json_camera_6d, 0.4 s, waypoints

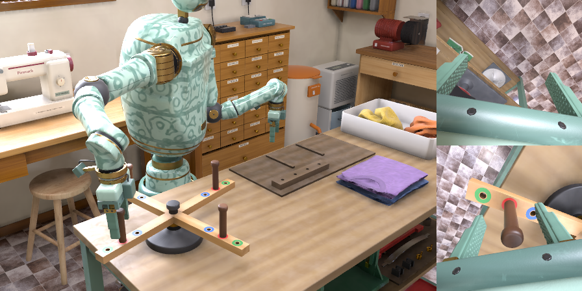R -231 184 1155, 4 91 41, 9 -42 90, 70. L 248 -49 2176, 0 92 40, 26 -38 89, 110. Base. Camera 1552, 0 -92 -40
{"right": {"position": [-0.231, 0.184, 1.155], "rotation": [-0.995, 0.002, 0.101, 0.091, -0.416, 0.905], "gripper": 0.070}, "left": {"position": [0.248, -0.049, 2.176], "rotation": [-0.966, -0.099, 0.240, 0.259, -0.383, 0.887], "gripper": 0.110}, "base": [0.000, 0.000, 0.000]}

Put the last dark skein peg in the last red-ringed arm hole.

{"right": {"position": [-0.232, 0.162, 1.146], "rotation": [-0.995, 0.003, 0.101, 0.091, -0.415, 0.905], "gripper": 0.070}, "left": {"position": [0.248, -0.049, 2.177], "rotation": [-0.966, -0.098, 0.240, 0.259, -0.383, 0.887], "gripper": 0.110}, "base": [0.000, 0.000, 0.000]}
